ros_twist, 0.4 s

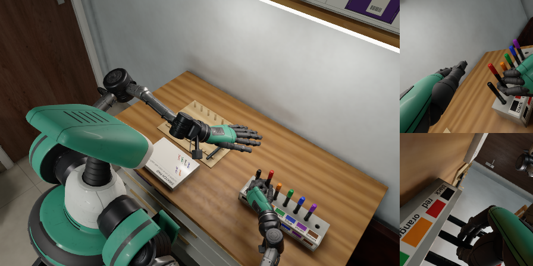R 541 -295 105, 96 19 -20, -19 98 0, 8, tips 15 33 124, 24 56 126, 7 57 126, -10 43 56, -22 42 51. L 496 -166 199, 24 -21 -95, -80 51 -31, 28, tips 56 -104 74, 26 -140 101, 4 -153 102, -18 -145 98, -40 -123 85. Base. Camera -3 -497 970, 48 46 -75, 71 -71 2

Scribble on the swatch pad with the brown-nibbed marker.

right_twist: {linear: {x: 0.000, y: 0.000, z: -0.046}, angular: {x: 0.00, y: 0.00, z: 0.00}}
right_gripper: {position: 0.000}
right_thumb: {thumb_x: -0.004, thumb_y: -0.033, thumb_z: 0.011}
right_index: {index_x: 0.004, index_y: 0.016, index_z: 0.006}
right_middle: {middle_x: 0.002, middle_y: 0.016, middle_z: 0.007}
right_ring: {ring_x: 0.000, ring_y: 0.000, ring_z: 0.000}
right_little: {little_x: 0.000, little_y: 0.000, little_z: 0.000}
left_twist: {linear: {x: 0.156, y: 0.178, z: 0.033}, angular: {x: 0.17, y: 0.31, z: 0.40}}
left_gripper: {position: 0.028}
left_thumb: {thumb_x: 0.000, thumb_y: 0.000, thumb_z: 0.000}
left_index: {index_x: 0.000, index_y: 0.000, index_z: 0.000}
left_middle: {middle_x: 0.000, middle_y: 0.000, middle_z: 0.000}
left_ring: {ring_x: 0.000, ring_y: 0.000, ring_z: 0.000}
left_little: {little_x: 0.000, little_y: 0.000, little_z: 0.000}
cmd_vel: {linear: {x: 0.000, y: 0.000}, angular: {z: 0.000}}
